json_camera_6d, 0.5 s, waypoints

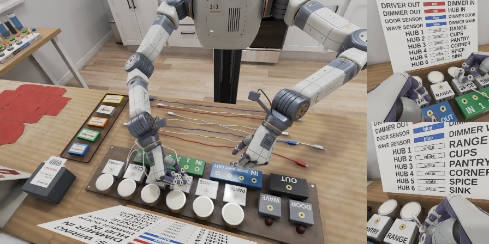R -2 186 648, 79 51 35, -26 78 -57, 2, tips 13 33 125, 16 56 126, 7 45 63, -10 43 56, -22 42 50. L 160 112 623, -45 45 77, 27 -75 60, 13, tips 15 -27 124, 15 -67 125, 7 -43 74, -10 -40 66, -22 -39 59. Base. Camera 1485, -12 -65 -75
{"right": {"position": [-0.002, 0.186, 0.648], "rotation": [0.561, -0.356, -0.747, -0.260, 0.782, -0.567], "gripper": 0.002, "thumb": [0.013, 0.033, 0.125], "index": [0.016, 0.056, 0.126], "middle": [0.007, 0.045, 0.063], "ring": [-0.010, 0.043, 0.056], "little": [-0.022, 0.042, 0.050]}, "left": {"position": [0.160, 0.112, 0.623], "rotation": [-0.849, -0.481, -0.216, 0.271, -0.749, 0.604], "gripper": 0.013, "thumb": [0.015, -0.027, 0.124], "index": [0.015, -0.067, 0.125], "middle": [0.007, -0.043, 0.074], "ring": [-0.010, -0.040, 0.066], "little": [-0.022, -0.039, 0.059]}, "base": [0.000, 0.000, 0.000]}

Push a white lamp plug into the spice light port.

{"right": {"position": [-0.006, 0.186, 0.646], "rotation": [0.560, -0.356, -0.748, -0.261, 0.781, -0.567], "gripper": 0.000, "thumb": [0.016, 0.045, 0.122], "index": [0.018, 0.045, 0.122], "middle": [0.007, 0.045, 0.063], "ring": [-0.010, 0.043, 0.055], "little": [-0.022, 0.042, 0.050]}, "left": {"position": [0.161, 0.113, 0.623], "rotation": [-0.849, -0.482, -0.216, 0.271, -0.749, 0.604], "gripper": 0.013, "thumb": [0.016, -0.027, 0.124], "index": [0.015, -0.066, 0.125], "middle": [0.007, -0.043, 0.074], "ring": [-0.010, -0.040, 0.066], "little": [-0.021, -0.039, 0.059]}, "base": [0.000, 0.000, 0.000]}
